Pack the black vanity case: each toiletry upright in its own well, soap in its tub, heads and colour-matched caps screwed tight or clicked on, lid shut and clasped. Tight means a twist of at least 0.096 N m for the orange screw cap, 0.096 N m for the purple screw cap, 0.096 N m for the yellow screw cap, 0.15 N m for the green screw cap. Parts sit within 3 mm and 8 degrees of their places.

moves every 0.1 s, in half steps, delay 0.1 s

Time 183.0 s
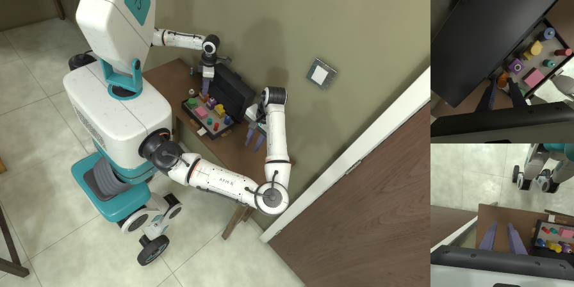C554 R564698389500600500434500575029e560655318 L520725485500600501503501400034e448670504

L500500500500442500500
L500500500500418500500
L500500500500402500500
L500500500500396500500e500502500
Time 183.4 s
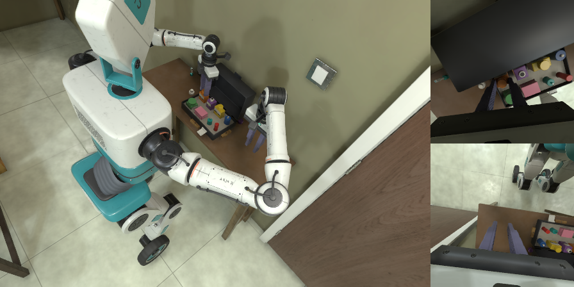C554 R564698389500600500434500575029e560655318 L520725485499600500549501413034e448670503

L500500500500396500500
L502500501500396500500
L500500500500396500500
L500500500500394500500e500502500
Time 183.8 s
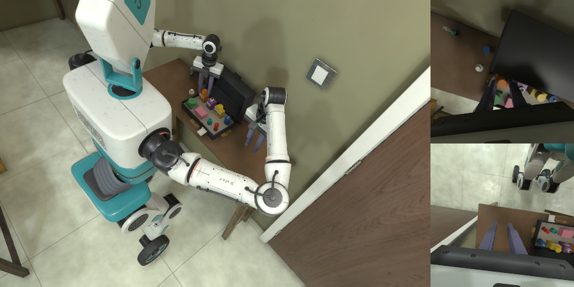C554 R564698389500600500434500575029e560655318 L520725485500600500594500465034e448671503

L500500500500394500500
L500500500500396500500
L498502499500396500500
L500500500500396500500e500500500
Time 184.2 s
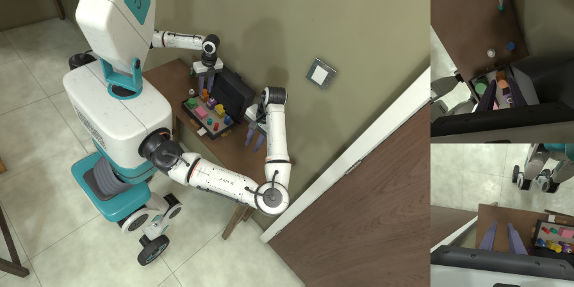C554 R564698389500600500434500575029e560655318 L520725485500600500586500552034e448672503

L500500500500396500500
L500500500500394500500
L500500500499394502500e500496500
L500500500499396502500e502484501
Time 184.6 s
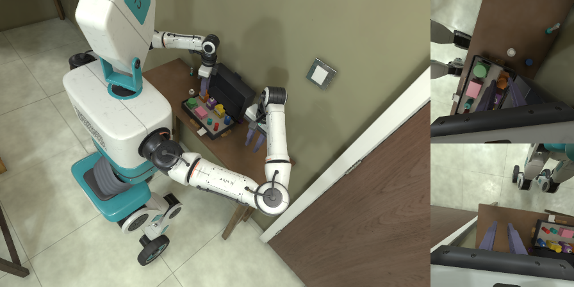C554 R564698389500600500434500575029e560655318 L520725485500600500532500595034e448673503

L500500500500396500500
L500500500500394500500
L500500500500394500500
L500500500500396500500e500500500
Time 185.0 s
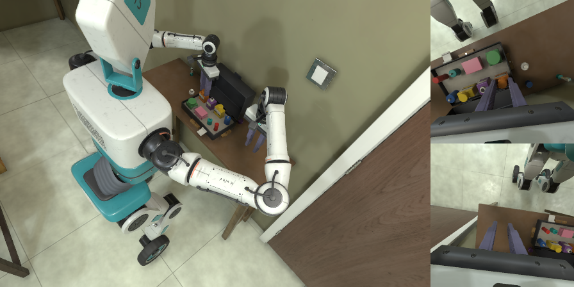C554 R564698389500600500434500575029e560655318 L520725485500600500454500589034e448672503

L500500500500396500500
L500500500500396500500
L500500500500402500500
L500500500500440500500
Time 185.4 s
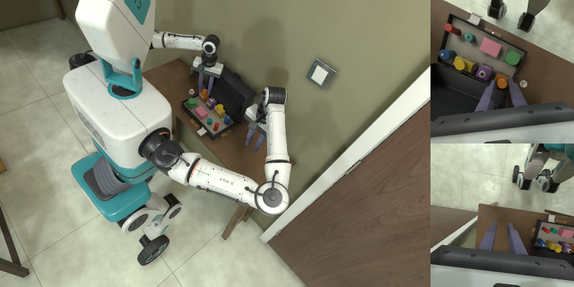C554 R564698389500600500434500575029e560655318 L520725485500600500402500520034e449673503

L500500500500480500500
hold
hold
L500500500500500500466
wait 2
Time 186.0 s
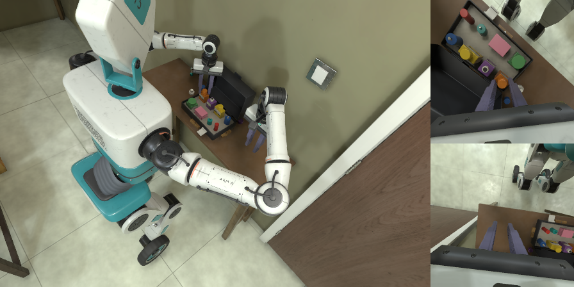C554 R564698389500600500434500575029e560655318 L520725485500600500400500502034e449674503

hold
hold
hold
L500500500500516500500
L500502500500542500500
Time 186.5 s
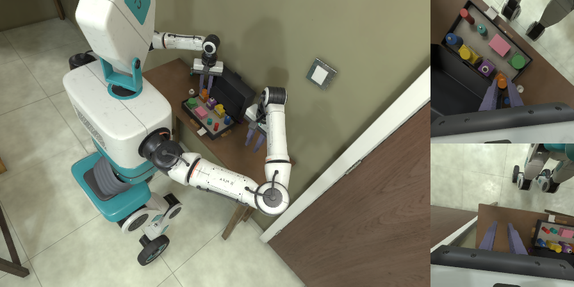C554 R564698389500600500434500575029e560655318 L520725485499600500400499502025e449674503

L500504500500564500500
L500506500500582500500
L500506500500590500500
L500506500500592500500
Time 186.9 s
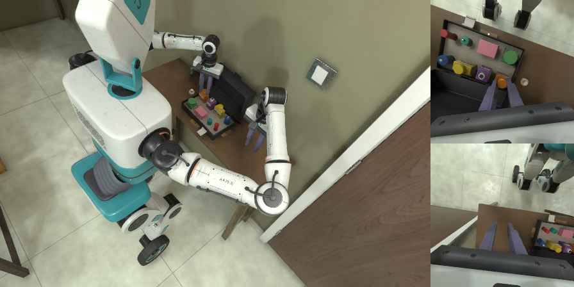C554 R564698389500600500434500575029e560655318 L520725485500600501411499546024e449674503

L500506500500592500500
L500506500500592500500
L500504500499592502500
L500504500499592502500
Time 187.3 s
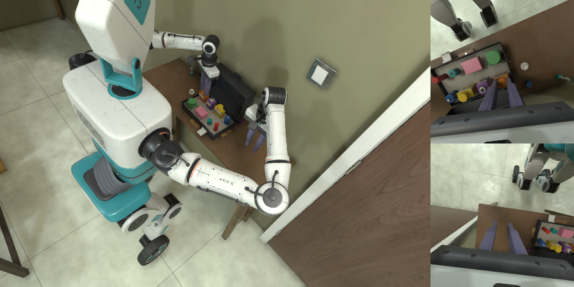C554 R564698389500600500434500575029e560655318 L520725485500600501462499592024e449673503

L500506500498592499500
L498504499498592499500
L500504497500592500500
L500506497500592500500
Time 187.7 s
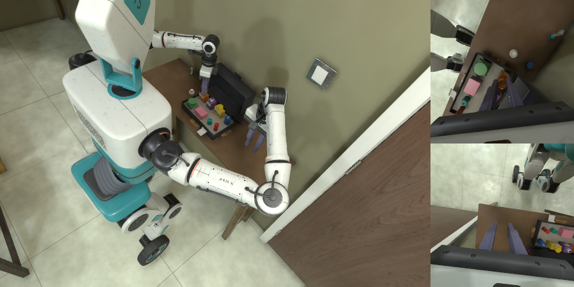C554 R564698389500600500434500575029e560655318 L520725486500600500530500595024e448673503

L498504499499592502500
L498504499499592502500
L498504499499594502500
L498506499499594502500
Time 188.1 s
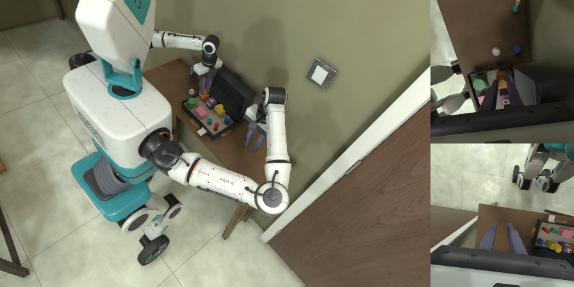C554 R564698389500600500434500575029e560655318 L520725485500600501585500553024e448672503

L498504499499592502500
L498504499500592500500
L498506499500592500500
L498506499499592502500
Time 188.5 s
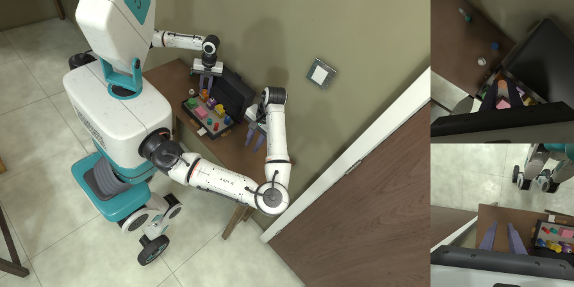C554 R564698389500600500434500575029e560655318 L520725485500600500599500485024e448672503

L498504499500590503500
L498504499502574501500
L498504499500554500500
L498506499499544502500
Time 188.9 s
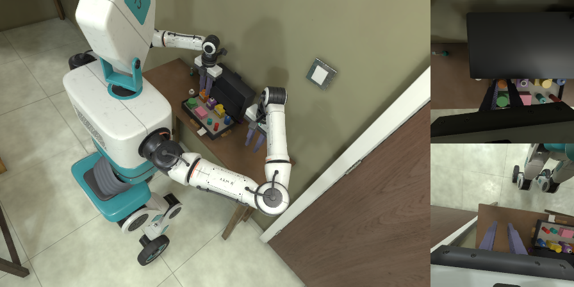C554 R564698389500600500434500575029e560655318 L520725485500600501571500429025e448671503

L498506499499540502500
L498504499500540500500
L500504500500542500500
L500504500500530500500
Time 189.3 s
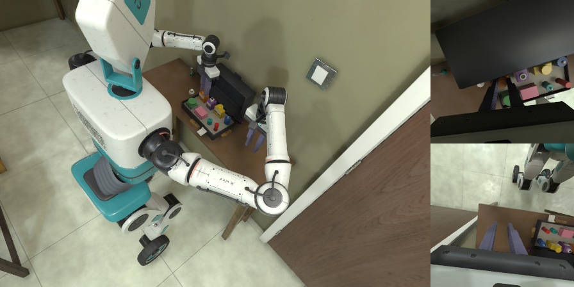C554 R564698389500600500434500575029e560655318 L520725485500600500546500411025e448671503

hold
hold
L500504500499500502514
hold
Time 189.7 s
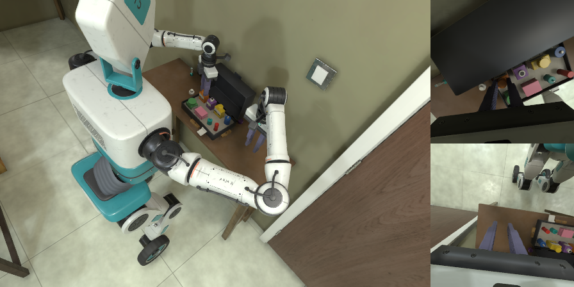C554 R564698389500600500434500575029e560655318 L520725485500600500535500406025e448671504

hold
hold
hold
hold
L500486500
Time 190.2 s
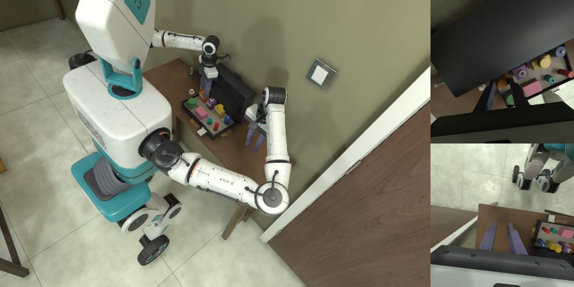C554 R564698389500600500434500575029e560655318 L520726485500600500535500406039e448671503

L499470502
L488460511500496500500e488474508
L477460525500488500500e475464518
L461480545500476500500e456478526
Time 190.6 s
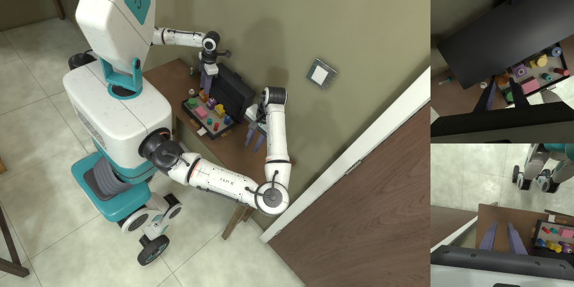C554 R564698389500600500434500575029e560655318 L519720486500600500536500407039e447668504

L448508558500466500500e442498530
L448532558499464502500
L457546547499468502500
L472556531500480500500
